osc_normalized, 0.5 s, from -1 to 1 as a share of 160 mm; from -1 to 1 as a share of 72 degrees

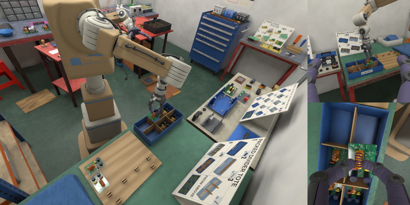R 277 -328 132, -14 -9 -98, -44 90 -2, 10, tips 0 -14 145, 0 12 146. L 349 106 386, 0 -100 -7, -100 0 -1, 126, tips 0 75 146, 0 -74 147. Base. Camera -58 -823 812, 38 59 -71, 89 -43 12

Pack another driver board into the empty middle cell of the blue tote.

[0.121, 0.079, -0.022, -0.004, 0.009, -0.084, 1.00, 0.000, 0.000, 0.000, 0.000, 0.000, 0.000, -0.001, 0.003, 0.000, 0.000, 0.000, 0.000, -1.00, 0.000, 0.000, 0.000, 0.000, 0.000, 0.000, 0.000, 0.000, 0.000]
